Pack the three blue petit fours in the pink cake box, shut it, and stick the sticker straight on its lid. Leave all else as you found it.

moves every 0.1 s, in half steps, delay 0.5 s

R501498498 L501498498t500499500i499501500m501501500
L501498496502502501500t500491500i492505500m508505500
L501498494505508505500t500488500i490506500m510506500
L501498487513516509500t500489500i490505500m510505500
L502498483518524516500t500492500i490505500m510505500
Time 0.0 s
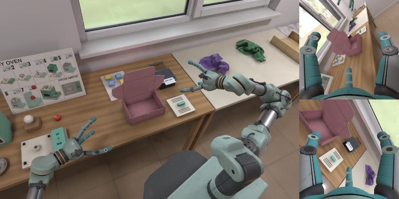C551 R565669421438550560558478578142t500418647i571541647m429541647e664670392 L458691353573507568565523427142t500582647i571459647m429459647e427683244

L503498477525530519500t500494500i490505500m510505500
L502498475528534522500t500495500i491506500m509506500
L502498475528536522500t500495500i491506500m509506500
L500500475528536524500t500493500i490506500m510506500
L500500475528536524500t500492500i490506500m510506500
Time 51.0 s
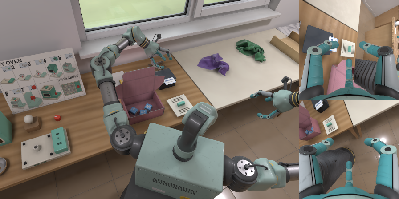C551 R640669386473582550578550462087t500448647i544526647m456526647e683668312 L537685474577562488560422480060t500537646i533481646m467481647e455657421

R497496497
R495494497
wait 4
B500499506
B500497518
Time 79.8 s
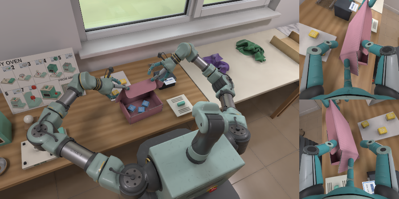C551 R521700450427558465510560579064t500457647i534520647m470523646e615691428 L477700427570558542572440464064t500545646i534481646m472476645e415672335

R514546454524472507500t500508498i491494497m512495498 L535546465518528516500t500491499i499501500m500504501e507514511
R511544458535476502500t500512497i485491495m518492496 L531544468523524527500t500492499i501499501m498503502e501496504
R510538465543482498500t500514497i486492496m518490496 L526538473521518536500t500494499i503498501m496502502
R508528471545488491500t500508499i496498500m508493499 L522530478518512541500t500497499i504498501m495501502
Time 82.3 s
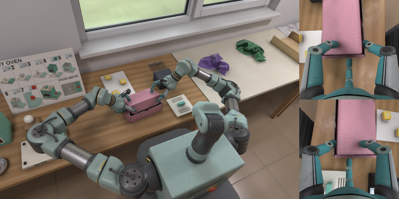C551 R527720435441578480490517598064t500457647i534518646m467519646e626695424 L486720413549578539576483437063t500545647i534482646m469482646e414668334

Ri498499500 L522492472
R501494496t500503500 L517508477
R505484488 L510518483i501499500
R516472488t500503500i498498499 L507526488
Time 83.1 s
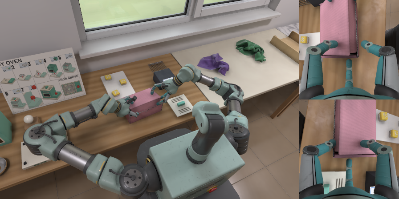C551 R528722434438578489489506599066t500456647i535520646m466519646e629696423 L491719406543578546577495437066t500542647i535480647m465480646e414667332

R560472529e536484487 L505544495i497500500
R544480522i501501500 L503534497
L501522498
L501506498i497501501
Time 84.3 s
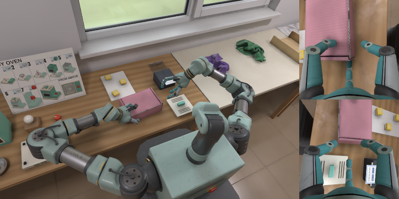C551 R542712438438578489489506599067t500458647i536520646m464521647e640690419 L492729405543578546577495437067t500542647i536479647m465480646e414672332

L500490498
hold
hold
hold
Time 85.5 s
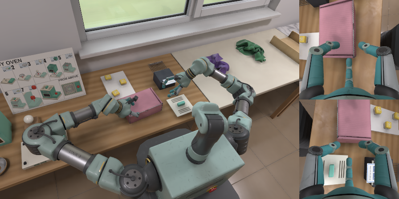C551 R545713441435575488493511599046t500470647i528516647m473516647e642692418 L492716405543578545580490441047t500531647i527484647m473484647e414664332

R533512545479520515500m498501501 L502496524472464478500t500498499i497502499m503502499
R533512544479520515500t500499500 L500496525472464478500t500488495i486508493m513508493
R533514544479520517500 L500498525472464478500t500503503i505497504m496498504
R533514544479520517500 L500498525472464478500t500498499i497502499m503502499
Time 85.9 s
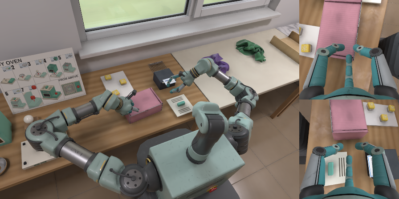C551 R550716448428568486502522597031t500476646i521512646m480512645e646695415 L492716409544580542587474458021t500518647i517490646m484491647e416664336

R534514541479520515500 L500500525472464478500t500490495i487507492m513507492
R534514541481520515500 L499500523470462478500t500503502i503498503m496497503
R533514542481520515500 L499500523470464478500m493495504
R533514542479522515500 L500500525473464480500
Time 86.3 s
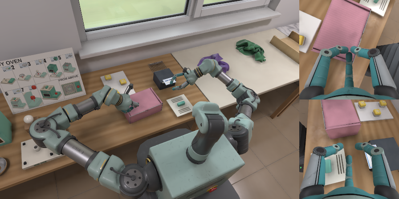C551 R555718455421560487510534593035t500474647i522513647m478512647e648698412 L492715413546580538589459481001t500510643i507496642m493496642e417666339

R533514542479520515500 L500500525473464480500
R532514540479520517500 L499500523475466479500
R532512538481520517500 L500498518477470483500
R529512534483518514500 L499498513485478487500
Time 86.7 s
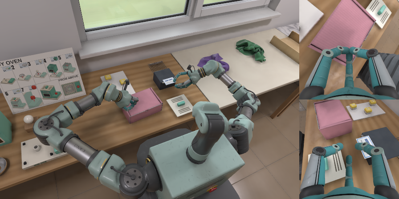C551 R560720463415551490517545588035t500474647i522513647m478513647e649701410 L493716417548581534585447506007t500513646i510494645m491495645e419667343

R521508526488514509500 L499498506490486492500
R514504515491510506500
hold
L500498498
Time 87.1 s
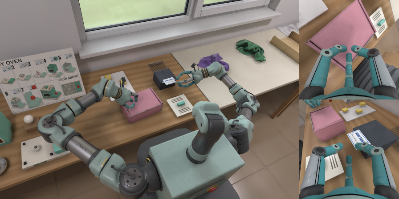C551 R565723470410542494521557579035t500474647i522513647m478513647e649703409 L493716421551580532575441529013t500515647i513493647m487492646e420669346

hold
hold
hold
hold
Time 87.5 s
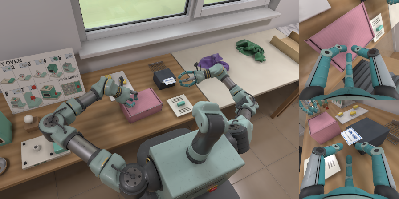C551 R568724473408538497523563574035t500474647i522513647m478513647e649705409 L493716422552580531571440536014t500515647i513493647m487492646e421669346

R497496497 L497498497
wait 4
R487496497t500505500i495497500m504498500
R474496496500498500500
R460496495t500505500i495497500m504498500
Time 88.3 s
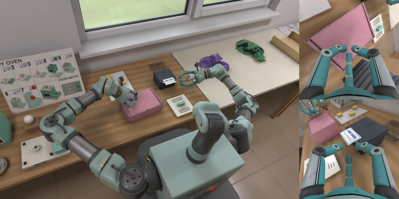C551 R568724473407538498524563574035t500474647i522513647m478513647e649705409 L492716422551580531571440536014t500515647i513493647m487492646e421669346

R450498496t500505500i495497499m504498500
R450498496t500505500i495497500m504498500
R456498496t500505500i495497500m504498500
R470496497t500505500i496497500m504498500
Rt500505500i495497500m504498500
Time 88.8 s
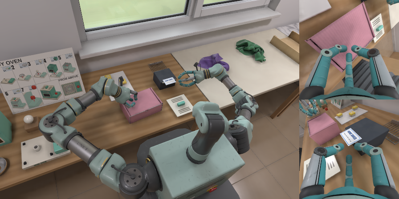C551 R566724473407538497523563574027t500478647i518511647m481511647e647705410 L492716422551580531571440536014t500515647i513493647m487492646e421669346

R493496497t500505500i495497500m504497500
Rt500505500i495497500m505497500
Rt500505500i495497500m505497500
Rt500505500i495497500m505497500
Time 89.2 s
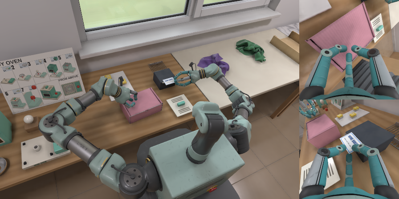C551 R559724473407538497523563574016t500484647i513508647m485509647e644707412 L492716422551580531571440536014t500515647i513493647m487492646e421669346

Rt500500499i496498499m505497499
Rt500506497i492496495m507496496
Rt500516490i481489485m519490486
Rt500525484i471483474m529484475
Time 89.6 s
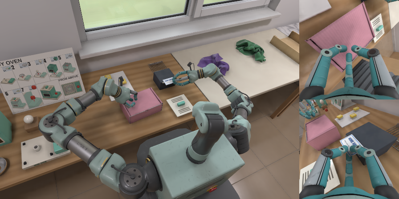C551 R557724473407538497523563574005t500490647i508504647m489506647e643707412 L492716422551580531571440536014t500515647i513493647m487492646e421669346

Rt500526482i469482470m532482471
Rt500525482
Rt500520487i475485478m526486480 L500496498
Rt500521486i473484476m527485478
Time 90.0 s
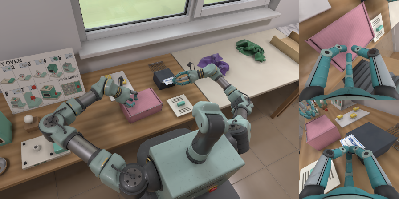C551 R557724473407538497523563574000t500492647i505503647m491504647e643707412 L492716422551580531571440536014t500515647i513493647m487492646e421669346

R501498498502498500500t500520487i475485478m526486480
R501496498507498496500m526486479
R501496496514496490500t500523485i472483474m529485476
R499494496523494484500t500525482i469481470m531483472
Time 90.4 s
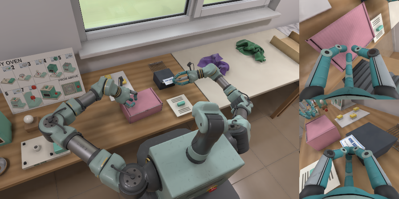C551 R557724473407538497523563574000t500494645i504503646m492503646e643707412 L492716422552580531571440536014t500515647i513493647m487492646e421669346

R499492494532490478500t500526481i468481468m532482470
R499492494537488475500
R499492494539488472500
R499490494539486472500
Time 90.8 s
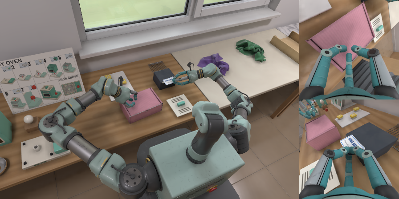C551 R557724473408538497523561575000t500494646i504503646m492503646e643706412 L492716422552580531571440536014t500515647i513493647m487492646e421669346

R497490495539486472500
R497488495537484473500
R497486495535484473500
R494480493527488477500
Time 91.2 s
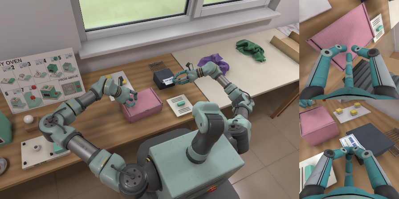C551 R557724473413549500525546585000t500494645i504503646m492503646e645703413 L492716422552580531571440536014t500515647i513493647m487492646e421669346

R492472492519492485500
R487464491510496491500t500524483i470482471m530484473
R485458489t500518488i476485480m524487481
R481454488
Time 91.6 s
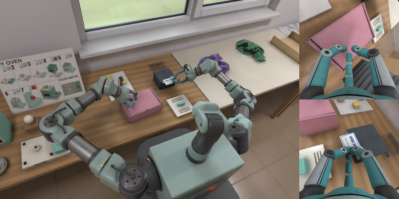C551 R556723472420560504523523594000t500494645i504503646m492503646e645698414 L492716422552580531571440536014t500515647i513493647m487492646e421669346

R476450485
R465450473500498500500
R453452458
R433464434500496500500
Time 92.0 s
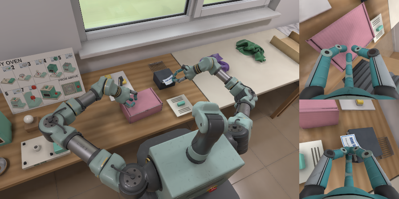C551 R555719472426566508520512597000t500494645i504503646m492503646e645695416 L492716422552580531571440536014t500515647i513493647m487492646e421669346

R414476414502496501500
R402488400502494501500
R394492394502494501500e449524518
R394496390500494502500
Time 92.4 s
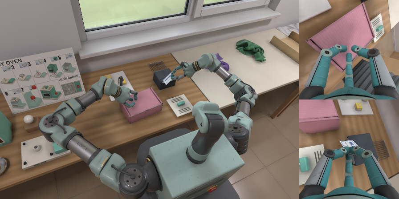C551 R551712469426567507520511597000t500494645i504503646m492503646e643692417 L492716422551580531571440536014t500515647i513493647m487492646e421669346

R394498390500494502500
R395502389502494501500
R398504393
R414506407502496501500
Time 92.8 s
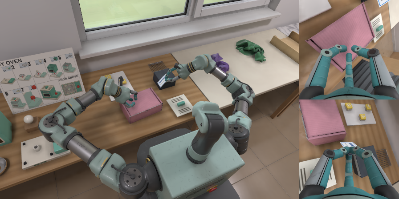C551 R538709457425566506517510598000t500494645i504503646m492503646e638693420 L492716422551580531571440536014t500515647i513493647m487492646e421669346

R433506427
R458504452
R477500471
hold
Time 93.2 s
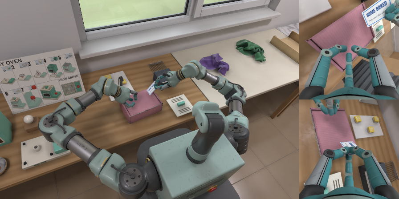C551 R521709440425566504514510598000t500494645i504503646m492503646e628697423 L492716422552580531571440536014t500515647i513493647m487492646e421669346

R496498493
hold
hold
hold
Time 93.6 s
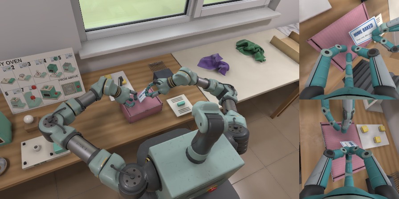C551 R511710429425566504513509599000t500494645i504503646m492503646e620699425 L492716422552580531571440536014t500515647i513493647m487492646e421669346

hold
hold
R502498500
hold
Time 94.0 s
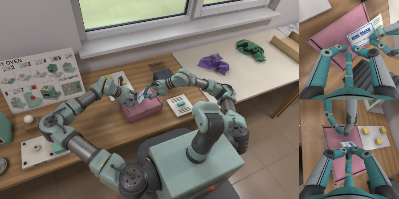C551 R510711428425566504513509599000t500494645i504503646m492503646e619699425 L492716422552580531571440536014t500515647i513493647m487492646e421669346

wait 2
R501508498502498501500 L511502502
R501516496505498503500 L519506504
R499528494507498504500 L527510508
R499534496 L529512510500498500500
R499536496505500503500 L527514510
R499534496 L523516509
R499530496 L518518508
